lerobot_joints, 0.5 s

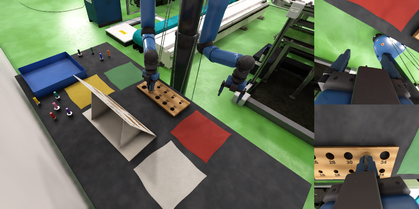R joints -36 1 100 0 -101 41, 376 -2 68, 0 0 -100, -9 -100 0, 13. L joints 53 -10 121 0 -111 -53, 250 440 122, 0 0 -100, 0 -100 0, 94. Torso joints 815. Base. Camera 1034 413 786, -58 -32 -75, -51 86 3
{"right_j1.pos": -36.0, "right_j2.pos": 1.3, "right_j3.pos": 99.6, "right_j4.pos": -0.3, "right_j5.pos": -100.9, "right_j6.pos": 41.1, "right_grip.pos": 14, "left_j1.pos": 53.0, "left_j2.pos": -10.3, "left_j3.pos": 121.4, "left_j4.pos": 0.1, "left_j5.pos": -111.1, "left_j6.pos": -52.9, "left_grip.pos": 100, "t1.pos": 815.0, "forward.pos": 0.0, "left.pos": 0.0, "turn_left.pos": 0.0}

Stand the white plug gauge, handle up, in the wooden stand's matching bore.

{"right_j1.pos": -36.0, "right_j2.pos": 1.3, "right_j3.pos": 97.7, "right_j4.pos": -0.3, "right_j5.pos": -98.8, "right_j6.pos": 41.1, "right_grip.pos": 0, "left_j1.pos": 53.0, "left_j2.pos": -10.3, "left_j3.pos": 121.4, "left_j4.pos": 0.1, "left_j5.pos": -111.1, "left_j6.pos": -52.9, "left_grip.pos": 100, "t1.pos": 815.1, "forward.pos": 0.0, "left.pos": 0.1, "turn_left.pos": 0.0}
